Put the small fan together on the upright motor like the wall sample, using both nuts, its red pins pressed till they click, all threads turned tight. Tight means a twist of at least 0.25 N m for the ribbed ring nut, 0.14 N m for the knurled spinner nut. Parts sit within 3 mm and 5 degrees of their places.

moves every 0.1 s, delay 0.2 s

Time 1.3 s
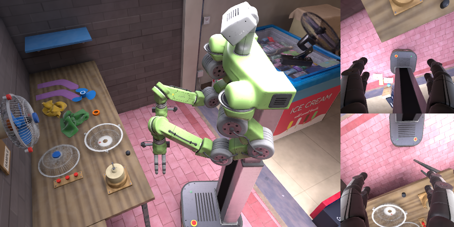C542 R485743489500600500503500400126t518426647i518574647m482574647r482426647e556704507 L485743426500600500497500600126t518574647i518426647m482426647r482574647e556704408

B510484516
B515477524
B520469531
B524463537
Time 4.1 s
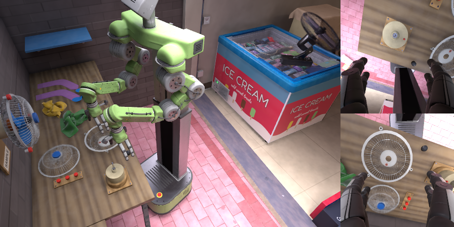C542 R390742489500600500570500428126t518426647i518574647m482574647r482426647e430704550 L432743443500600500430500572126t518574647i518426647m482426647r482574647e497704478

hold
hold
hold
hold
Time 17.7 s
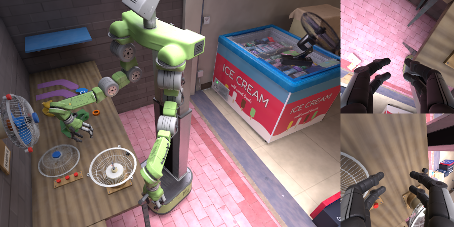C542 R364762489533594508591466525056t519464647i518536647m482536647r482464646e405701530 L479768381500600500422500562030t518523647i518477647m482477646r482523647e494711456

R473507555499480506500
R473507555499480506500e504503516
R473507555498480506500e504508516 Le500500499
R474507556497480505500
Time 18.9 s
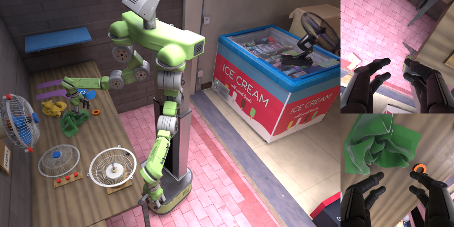C542 R341771557503600508528492596056t519464647i518536647m482536647r482464646e416703550 L479767381500600500422500562030t518523647i518477647m482477646r482523647e494711456

R529506534496467501500
R521505522497477500500
R511503511499487499500
hold
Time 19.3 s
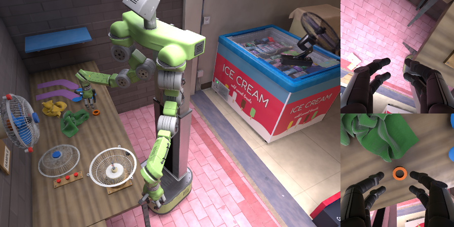C542 R353774572499600500479500598056t519464647i518536647m482536647r482464646e426703551 L479767381500600500422500562030t518523647i518477647m482477646r482523647e494711456

hold
hold
R500509502e499510500 Le500499500
R501519502
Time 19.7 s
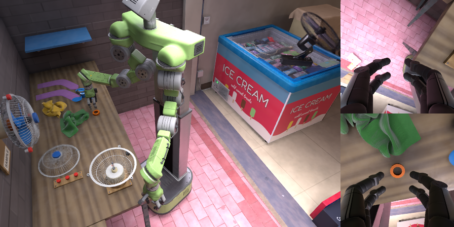C542 R353774572500600501477499597056t519464647i518536647m482536647r482464646e426703551 L479767381500600500422500562030t518523647i518477647m482477646r482523647e494711456

R501527502
R500530501499501500500
R500530501
R501526501
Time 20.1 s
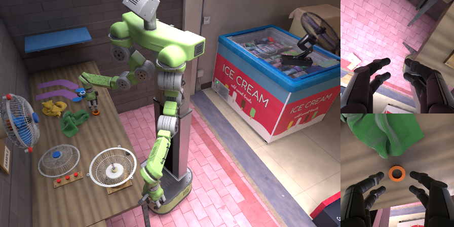C542 R353784573500600500477500597056t519464647i518536647m482536647r482464646e425708551 L479768381500600500422500562030t518523647i518477647m482477646r482523647e494711456

R501521501
R501517501
R501509500
R501503500
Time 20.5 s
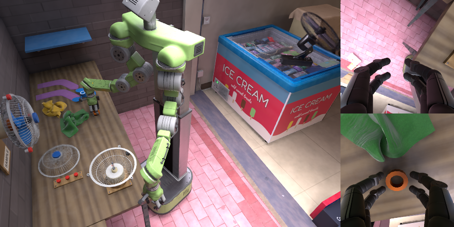C542 R353794573501600500478500597056t519464647i518536647m482536647r482464646e424712552 L479767381500600500422500562030t518523647i518477647m482477646r482523647e494711456

hold
Rt500503500i500497500m500497500r500503500
Rt500508500i500492500m500492500r500508500
Rt500512500i500488500m500488500r500512500
Rt500512500i500488500m500488500r500512500
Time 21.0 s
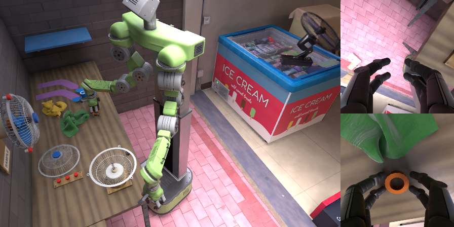C542 R353795573500600500478500597046t519469647i518531647m482531647r482469647e424712552 L479767381500600500422500562030t518523647i518477647m482477646r482523647e494711456

Rt500502500i500498500m500498500r500502500
Rt500504498i500492497m500492497r500508497
Rt500509496i500484494m500484494r500515494
Rt500513495i500480493m500480493r500520493
Ri500482494m500482494
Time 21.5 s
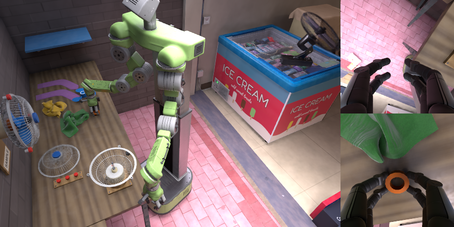C542 R353795573500600500478500597037t519474646i518526646m482526646r482473646e424712552 L479767381500600500422500562030t518523647i518477647m482477646r482523647e494711456

Rm500483495
hold
hold
R500487500500499500500
R498473498500498500500
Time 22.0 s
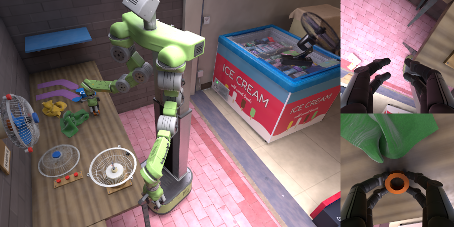C542 R353794573500600500477500597035t519475646i518526646m482525646r482473646e424712552 L479767381500600500422500562030t518523647i518477647m482477646r482523647e494711456

R488462487500494500500
R479459474500489500500
R473460463500486500500
R472465457500486500500
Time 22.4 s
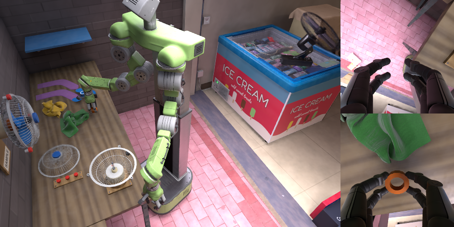C542 R347779565500600500466500594035t519475646i518526646m482525646r482473646e423708551 L479767381500600500422500562030t518523647i518477647m482477646r482523647e494711456

R474469452499485500500
R478472449499484500500
R484476445499483500500
R490480442499483500500
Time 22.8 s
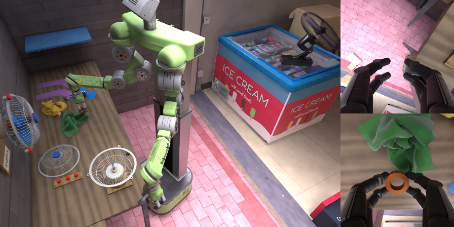C542 R336766544500600501446499584035t519475646i518526646m482525646r482473646e414703549 L478767381500600500422500562030t518523647i518477647m482477646r482523647e494711456

R498484440499483500500
R506487439499482500500
R514491439499482500500
R519493441499482500500
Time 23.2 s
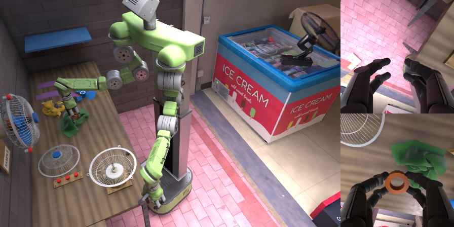C542 R336761522500600501429499570035t519475646i518526646m482525646r482473646e410701544 L479767381500600500422500562030t518523647i518477647m482477646r482523647e494711456

R526495443499482500500
R531496445499482500500
R534497447499483500500
R537496449499483500500
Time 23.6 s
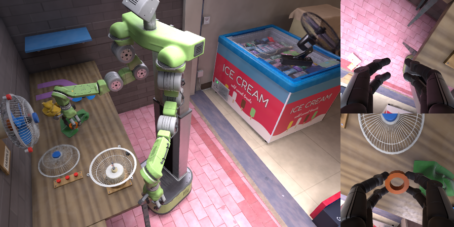C542 R346758497500600501413499549035t519475646i518526646m482525646r482473646e411700538 L479767381500600500422500562030t518523647i518477647m482477646r482523647e494711456

R539495451499483499500
R541493453499483499500
R543492454499484499500
R544491455499484500500
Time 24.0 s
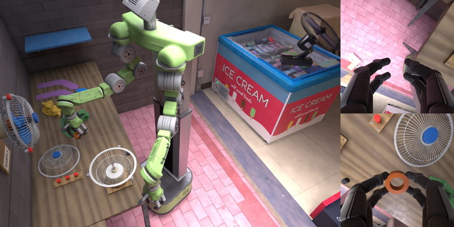C542 R362756476500600501403499526035t519475646i518526646m482525646r482473646e414699532 L479768381500600500422500562030t518523647i518477647m482477646r482523647e494711456

R545489457499484500500
R546488459499483499500
R547487460499484499500
R548487461499484499500
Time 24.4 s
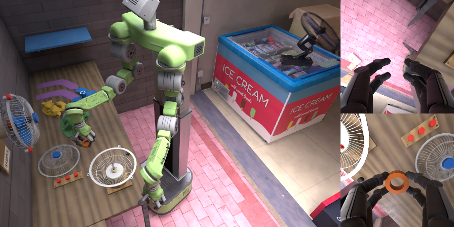C542 R381752457499600501400499502035t519475646i518526646m482525646r482473646e417697525 L479768381500600500422500562030t518523647i518477647m482477646r482523647e494711456

R549488462499484499500
R549489463499484499500
R550491465499484500500
R548493468499485500500
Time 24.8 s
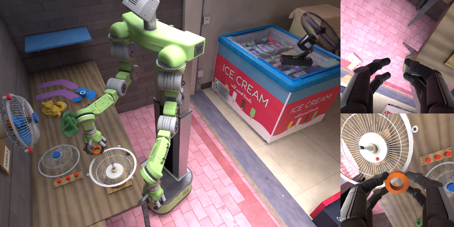C542 R405746439500600500403500476035t519475646i518526646m482525646r482473646e421694515 L479768381500600500422500562030t518523647i518477647m482477646r482523647e494711456

R539495475500488499500
R527497482500492499500
R514499491499496499500
hold
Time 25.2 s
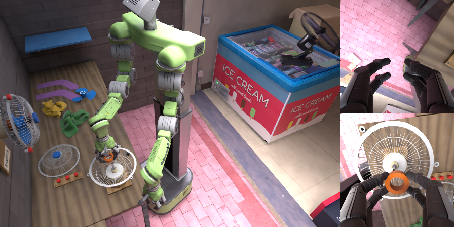C542 R419745429499600501408500462035t519475646i518526646m482525646r482473646e426691505 L479768381500600500422500562030t518523647i518477647m482477646r482523647e494711456

hold
hold
hold
hold
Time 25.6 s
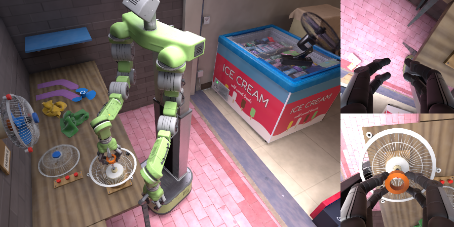C542 R420745428500600500408500461035t519475646i518526646m482525646r482473646e426691505 L479767381500600500422500562030t518523647i518477647m482477646r482523647e494711456

R500510501
R499521502
R499530503
R499533502
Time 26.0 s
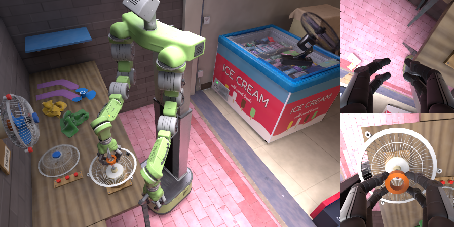C542 R420751428500600500408500461035t519475646i518526646m482525646r482473646e426693505 L479768381500600501422500562030t518523647i518477647m482477646r482523647e494711456

R500535502
R500532501
R500524501499499500500
R500515501
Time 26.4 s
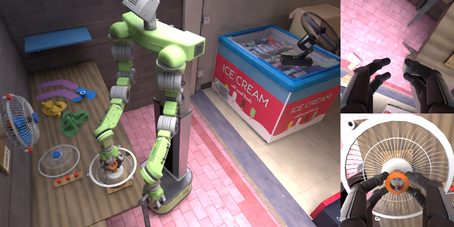C542 R420764428500600501408500461035t519475646i518526646m482525646r482473646e426700505 L479768381500600500422500562030t518523647i518477647m482477646r482523647e494711456

R501507502
R500502502
hold
hold
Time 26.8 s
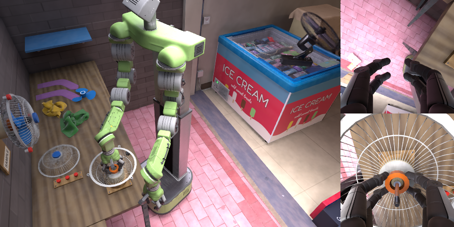C542 R420767428500600500408500460035t519475646i518526646m482525646r482474646e426702505 L479767381500600500422500562030t518523647i518477647m482477646r482523647e494711456

R500501501500524500500
R500501501500548500500
R500501501500559500500
R500501501500560500500
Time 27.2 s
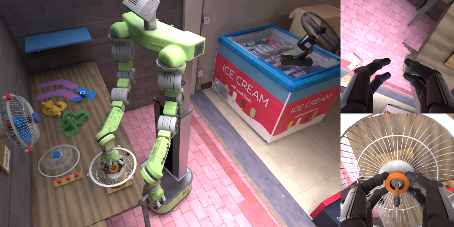C542 R420768428500600500400500492035t519475646i518525646m482525646r482474646e426703505 L479768381500600500422500562030t518523647i518477647m482477646r482523647e494711456

R500501501500560500500
R500501501500560500500
R500501501500560500500
R500501501500560500500t499511497i501482495m501482495r501518495
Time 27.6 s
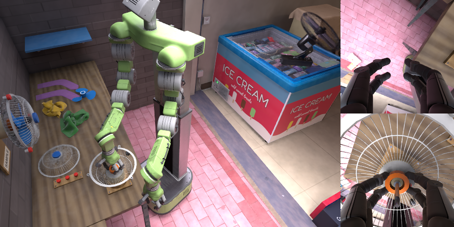C542 R420768428500600500429500570035t519475645i518526646m482525646r482474645e426707505 L479768381500600500422500562030t518523647i518477647m482477646r482523647e494711456

R500501501500560500500
R500501501500560500500i501482495m501482495r501518495
R500501501500560500500i501482494m501482494r501518495
R500501501500560500500
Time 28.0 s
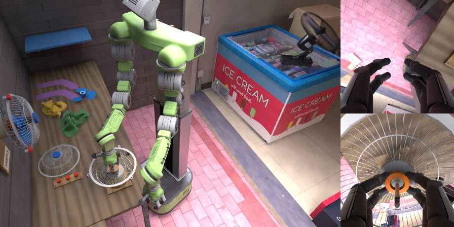C542 R420768428500600500507500600035t519475646i518526646m482526646r482474645e426710505 L479768381500600500422500562030t518523647i518477647m482477646r482523647e494711456

R500501501500560500500
R500501501500560500500
R500501501500560500500
R501501501500560500500
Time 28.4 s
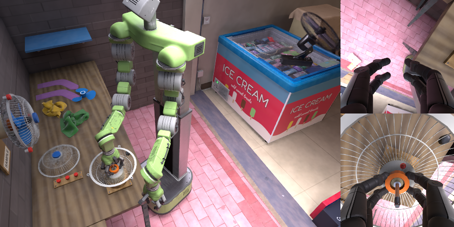C542 R420768428500600500586500550035t519475646i518526646m482526646r482474646e426713505 L479767381500600500422500562030t518523647i518477647m482477646r482523647e494711456

R500501501500560499500
R500501500500560499500
R500501500500560500500
R500501501500560500500i501482495m501483495r501518495
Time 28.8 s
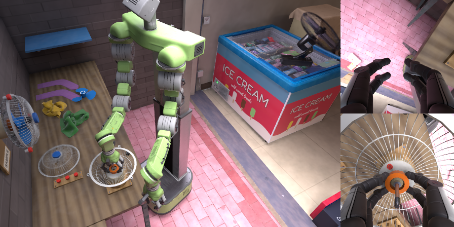C542 R420768428501600500597499477035t519475646i518526646m482525646r482474646e426716505 L479767381500600500422500562030t518523647i518477647m482477646r482523647e494711456

R500501500500561500500
R500501500500560499500
R500501501500560499500
R500501501500560500500
